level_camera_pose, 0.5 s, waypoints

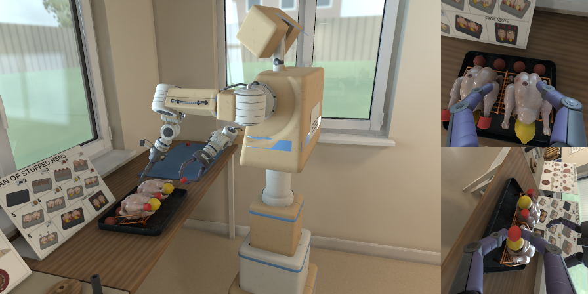R -168 526 1158, -67 56 -49, -61 -79 -8, 18, tips 0 -18 146, 0 17 146. L -339 506 1160, -55 84 4, 5 -1 100, 76, tips 0 47 146, 0 -46 146. Base. Camera 659, -1 32 95, 100 3 0
R458632539433556451439421492018t500500500i500500500 L415626540445584504505499600076t500500500i500500500 B500500500

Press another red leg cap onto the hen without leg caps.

R458632539433556451439421492003t500506498i500491497 L415626540445584504505499600077 B524567405
